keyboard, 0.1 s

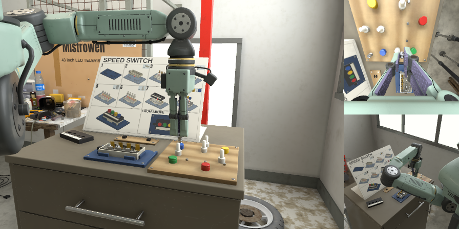R 23 168 593, 0 100 1, -27 1 -96, 9. Base. Camera 246, 0 22 98, 100 -1 0

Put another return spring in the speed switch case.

> a26 w4 i1 x2
